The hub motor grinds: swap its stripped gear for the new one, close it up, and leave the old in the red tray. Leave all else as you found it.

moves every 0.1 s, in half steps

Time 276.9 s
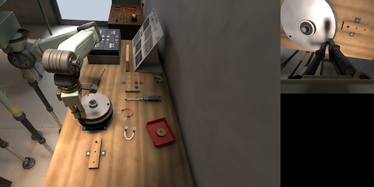C547 R447628341500600501510501401008e445589428

R503502506500620500500e501506506
R505502505498622500500e501508508
R507502505498622500500e499500506
R509502503500620500500e499498504
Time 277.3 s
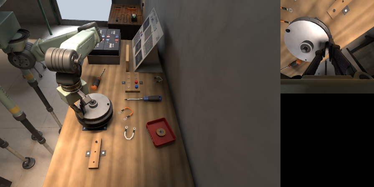C547 R448628343500600500429500430008e445590430

R508502501500622500500e498496502
R510502498498622500500e502506500
R509502496498620500500e500500502
R509502494498620498500e502504498
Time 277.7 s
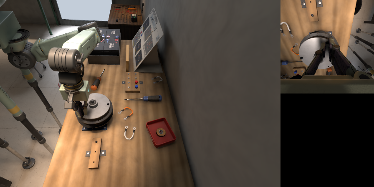C547 R450628343499600501401499511008e445590430

R507502493498622498500e500498498
R507502493498622500500e501502496
R505502491500622500500e501502494
R504502489500622500500e501500492
